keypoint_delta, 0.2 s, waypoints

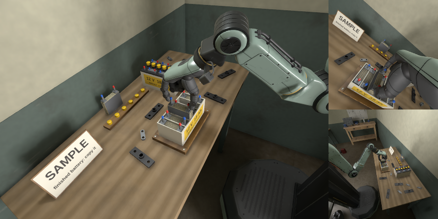R 14 398 440, 0 100 1, -85 0 53, 45, tips 20 13 149, 20 100 150, 8 54 76, -14 52 67. Base. Camera 539, -6 70 71, 100 9 0

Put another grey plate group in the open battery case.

R500503500487500508513500492t501523497i502476497m500499501r500500500 B500500500
